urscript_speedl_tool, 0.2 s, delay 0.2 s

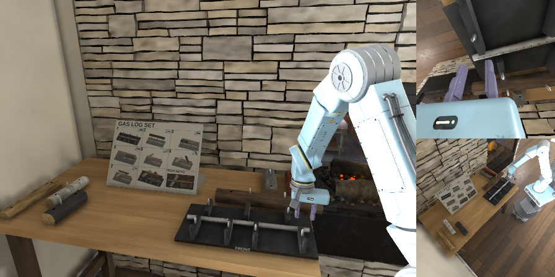R 275 518 748, 0 100 -1, -96 0 27, 34. Base. Camera 615, -1 33 94, 100 2 0

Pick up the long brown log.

speedl(in_tool([-0.013, -0.024, 0.000, 0.00, 0.27, 0.59]), a=5)
rq_move(0)
set_base([0.000, 0.000, 0.00])
